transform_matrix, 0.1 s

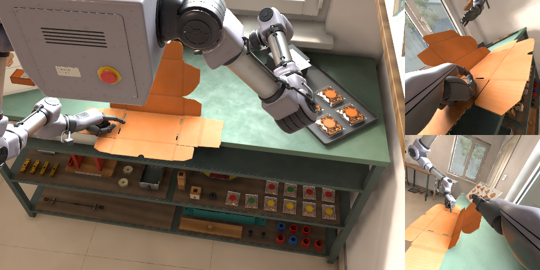R 330 -238 995, -24 35 -91, 20 93 31, 30, tips 56 104 75, 30 144 97, 5 154 102, -20 144 98, -44 120 88. L 195 138 782, 18 -41 -89, -69 59 -41, 0, tips 33 -79 93, 26 -109 121, 5 -41 64, -11 -37 59, -27 -37 55. Base. Camera -691 -343 1866, 64 11 -76, 15 -99 -2
right matrix: -0.951 0.198 -0.238 0.330 0.106 0.930 0.351 -0.238 0.291 0.308 -0.906 0.995; gripper: 0.030; thumb: 0.056 0.104 0.075; index: 0.030 0.144 0.097; middle: 0.005 0.154 0.102; ring: -0.020 0.144 0.098; little: -0.044 0.120 0.088
left matrix: -0.695 -0.695 0.184 0.195 -0.697 0.589 -0.408 0.138 0.175 -0.412 -0.894 0.782; gripper: 0.000; thumb: 0.033 -0.079 0.093; index: 0.026 -0.109 0.121; middle: 0.005 -0.041 0.064; ring: -0.011 -0.037 0.059; little: -0.027 -0.037 0.055
base: 0.000 0.000 0.000

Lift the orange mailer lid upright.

right matrix: -0.951 0.197 -0.238 0.329 0.106 0.931 0.349 -0.238 0.291 0.307 -0.906 0.995; thumb: 0.056 0.104 0.074; index: 0.030 0.143 0.098; middle: 0.005 0.153 0.102; little: -0.044 0.122 0.085
left matrix: -0.692 -0.704 0.164 0.192 -0.704 0.605 -0.373 0.141 0.164 -0.373 -0.913 0.767; thumb: 0.032 -0.071 0.101; index: 0.024 -0.083 0.126; little: -0.027 -0.037 0.054
